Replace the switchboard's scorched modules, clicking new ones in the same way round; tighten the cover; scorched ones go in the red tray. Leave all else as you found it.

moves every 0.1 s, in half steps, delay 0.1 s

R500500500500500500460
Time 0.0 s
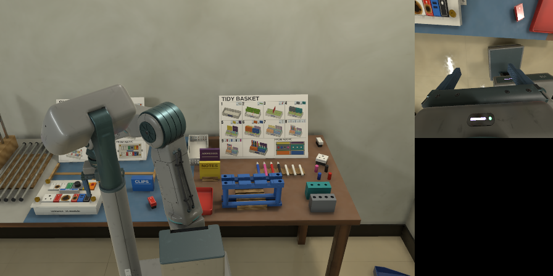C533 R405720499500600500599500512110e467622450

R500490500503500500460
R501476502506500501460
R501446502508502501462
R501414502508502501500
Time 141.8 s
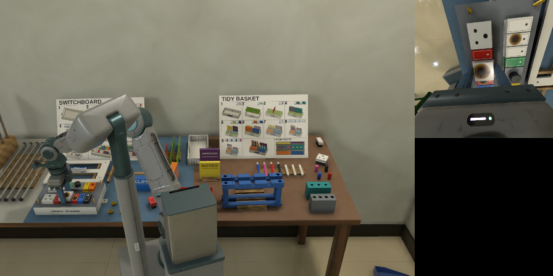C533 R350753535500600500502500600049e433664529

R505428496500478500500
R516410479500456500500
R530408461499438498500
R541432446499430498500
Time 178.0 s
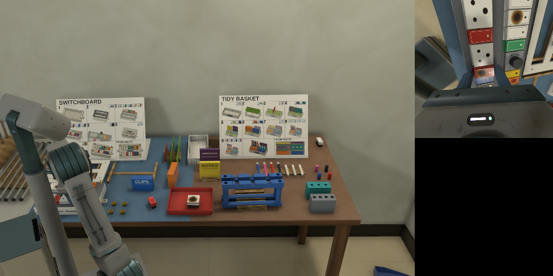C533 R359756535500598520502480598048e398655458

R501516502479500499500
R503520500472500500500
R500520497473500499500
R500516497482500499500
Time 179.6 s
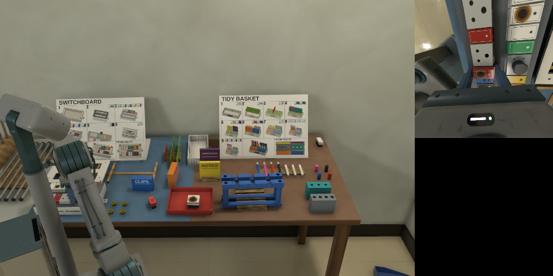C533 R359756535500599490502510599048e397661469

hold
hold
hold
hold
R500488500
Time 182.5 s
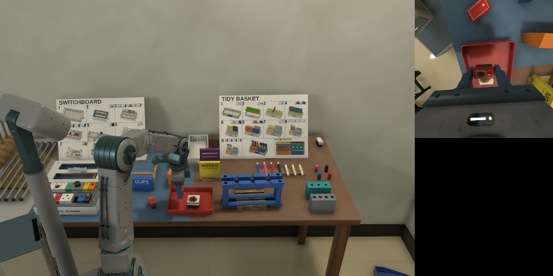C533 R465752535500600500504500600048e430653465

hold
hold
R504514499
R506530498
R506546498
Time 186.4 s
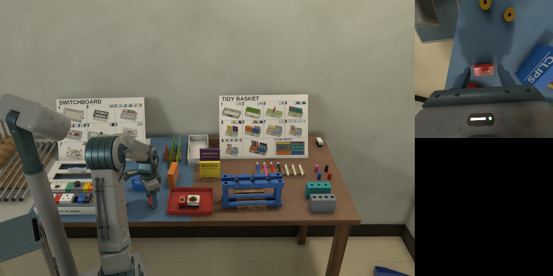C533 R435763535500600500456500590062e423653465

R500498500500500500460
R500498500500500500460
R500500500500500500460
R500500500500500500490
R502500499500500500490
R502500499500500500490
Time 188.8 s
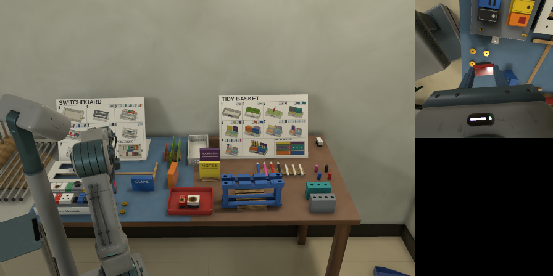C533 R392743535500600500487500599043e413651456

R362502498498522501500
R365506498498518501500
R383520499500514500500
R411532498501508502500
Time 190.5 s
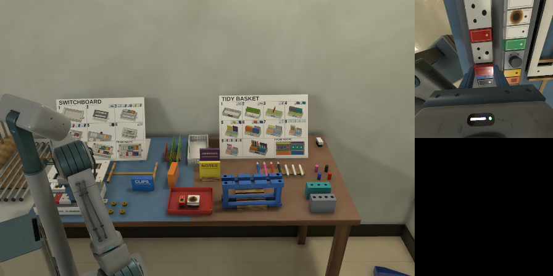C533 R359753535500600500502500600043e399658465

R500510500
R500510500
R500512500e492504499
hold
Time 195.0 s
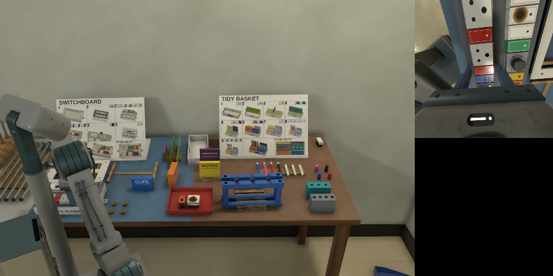C533 R359754535500600501502500600058e398658465

R475442520
R443454544e464526529
R413476565e439552555
R403500574e429570568
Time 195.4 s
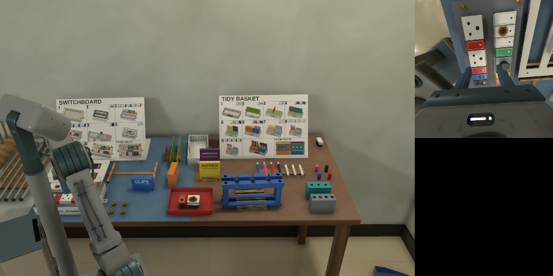C533 R349746543500600500502500600058e392663470

R413510565
R441516545
R466520525
R488512510
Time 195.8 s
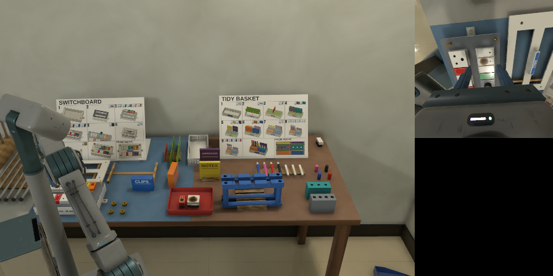C533 R336748553500600500502500600058e383674480

hold
R500500500500500500500
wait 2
R500512500
R500526500
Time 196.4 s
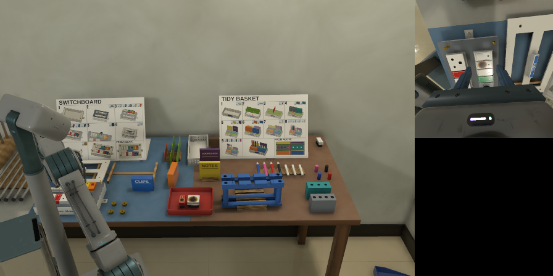C533 R336749553500600500502500600058e383675481

R500540503
R501542502
R500538500
R499528498
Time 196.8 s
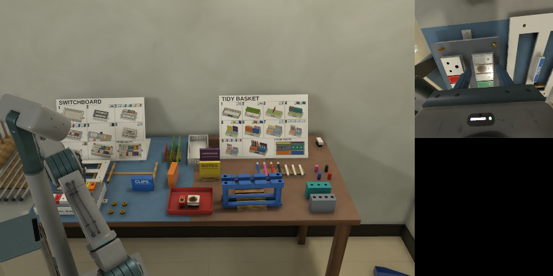C533 R336757554500600500502500600058e382677482

R500516500
hold
hold
R500510500502500499460
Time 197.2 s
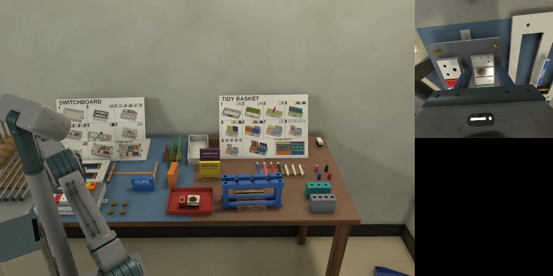C533 R336758554500600500502500600058e382677482

R500508500504500499460
R500506500510500500460
R500506500514500499490
R500504500517500499490
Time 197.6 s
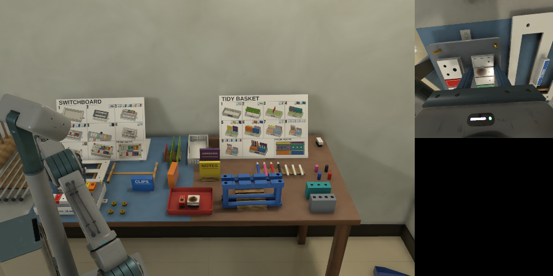C533 R336758554500600503502497600049e382676481

R500504500517500499490
R500504500516500500500
hold
R500506500507500499500
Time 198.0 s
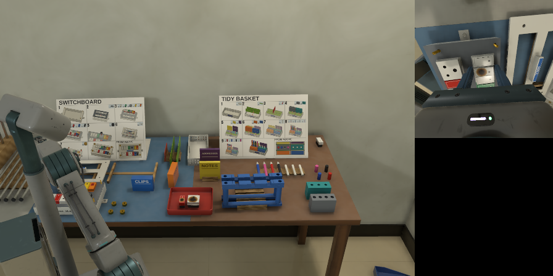C533 R336757554500599510502490599049e382673477

hold
R501508502
hold
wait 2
R501510502496500498510
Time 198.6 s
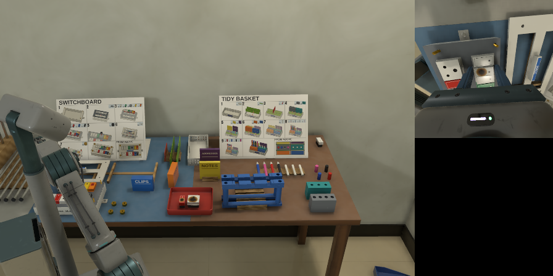C533 R336757553500599512502488599049e382672477

R501512502489500499500
R500516500483500501500
R499516498483500501500
hold
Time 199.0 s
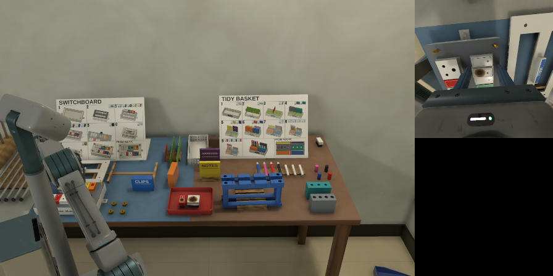C533 R336758554499600501502499600058e382676482

R499510498496500498460
R499508498494500499460
R500506503487500500460
R501504502480500501490
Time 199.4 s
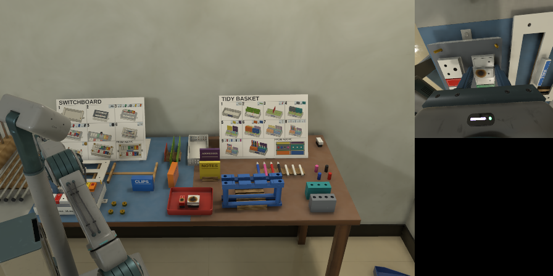C533 R336758554500600496502504600048e382679484

R500502503477500500490
R500502503477500500490
R498504501480500501500
R498506501487500500500
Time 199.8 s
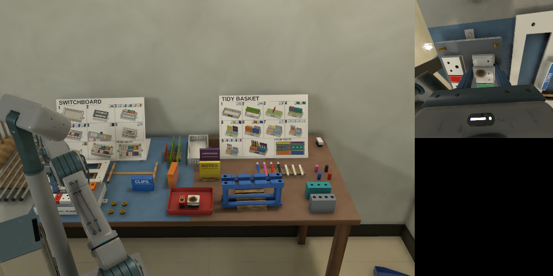C533 R336757554499598482502518598048e382685491

hold
hold
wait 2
R500512500508500501510
R500516500520500499500e494464464
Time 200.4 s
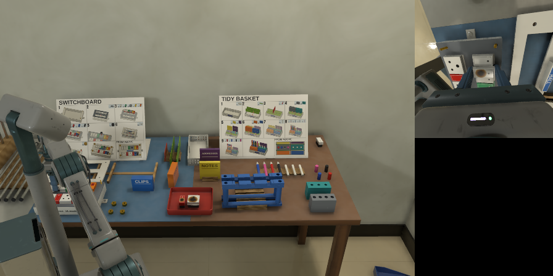C533 R336756553500598480502520598051e382685490

R501518504527500499500e494458454
R500518503527500499500
R500514503518500501500
R501510504508500501460
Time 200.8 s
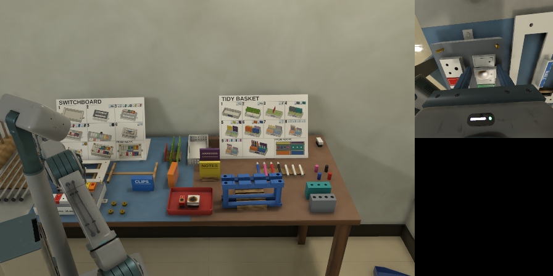C533 R336758553500600499502501600058e382677482

R501508504506500501460
R500506500512500498460
R500504500517500499490
R500504500520500499490
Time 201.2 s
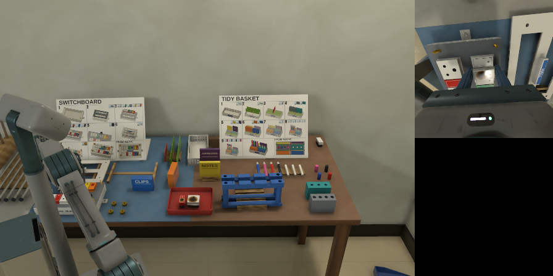C533 R336758554500600505502495600049e382674479

R500504500520500499490
R500502500517500499500
R500500500504500499500
R500496500492500499500
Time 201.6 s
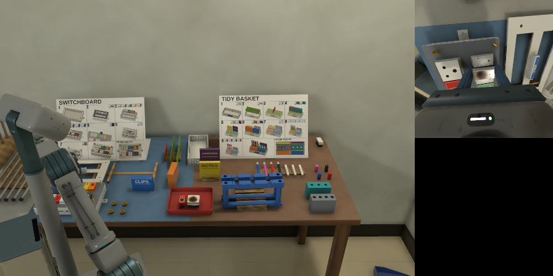C533 R336757553500599517502483599049e382671474

R500492500484500500500
R500486500486500501500
R500490500
hold
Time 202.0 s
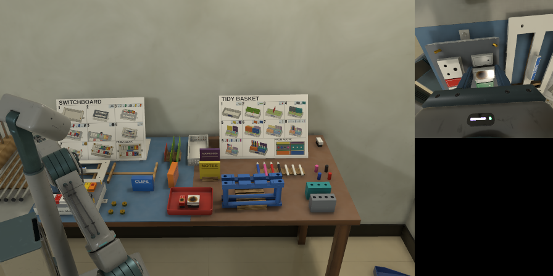C533 R336755554500600508502492600049e382673478

hold
R500484500499500498500
R504468499
R515448496498502501500
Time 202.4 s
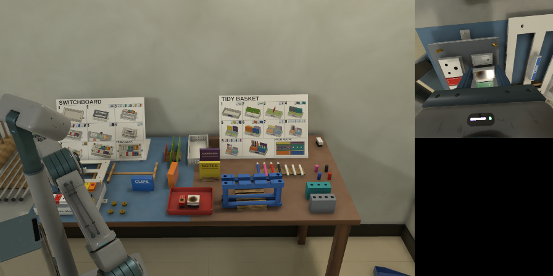C533 R336753554501600507502493600049e383673478

R533440494498504501500
R575452491496512501500
R614474485494522499500e552454469
R638490483493534501500
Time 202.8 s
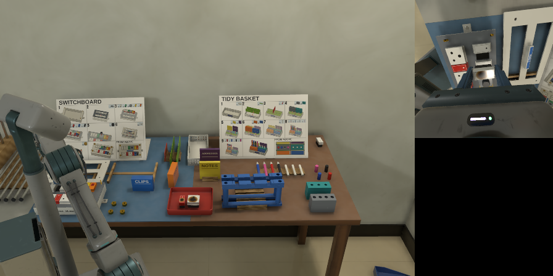C533 R345744552500600505508495600049e391666474

R641496481493544501500
R643500482493558501500
R643500480496568501500
R640498479498580501500
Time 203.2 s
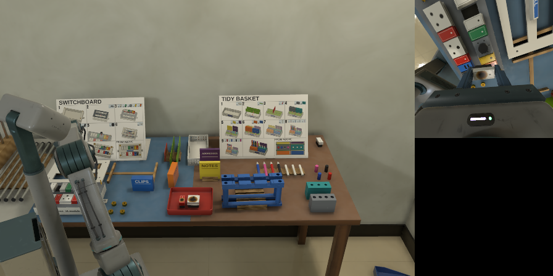C533 R374743548500600501540499591049e402658467

R641500481498592501500e537476470
R641500484497604500500
R641500484499612498500
R643498482499618498500
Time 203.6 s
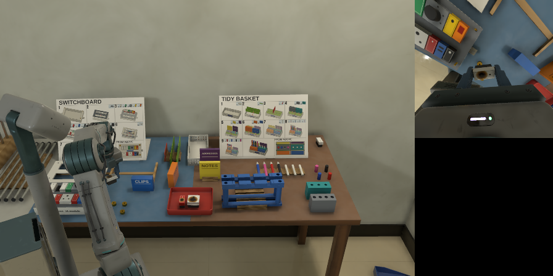C533 R402743545500600500588501548049e410654462

R643500482500622500500
R643500482500624500500e520496496
R641500484502622499500e514500504
R641500484500616497500
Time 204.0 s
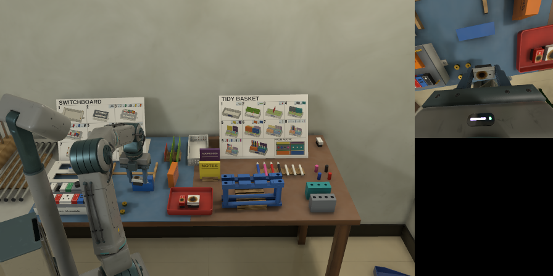C533 R431743541499600500594501465049e415652461

R641500484499610498500
R643500482500598500500
R641498481500588500500
R641500481500574500500e520520551
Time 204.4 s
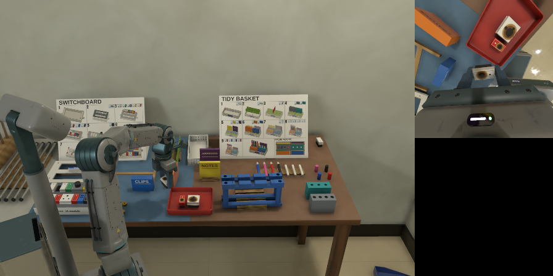C533 R459743537500600500547500412049e419654466

R638506483499564498500
R621524487500550497500
R596542489502540499500
R556546493502526499500
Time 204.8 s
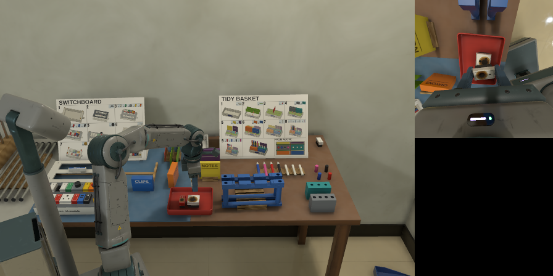C533 R485746534500600500506500400049e425660478

R524538498500516500500
R504520499
R502508499
hold
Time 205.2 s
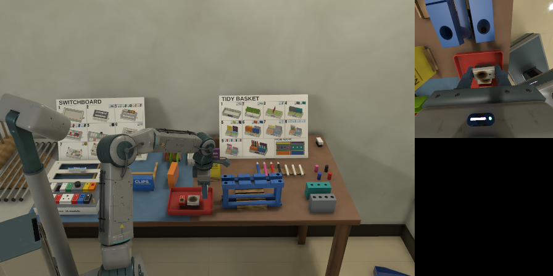C533 R490752533500600500496500400049e426662481

hold
hold
R496514501
R494532502
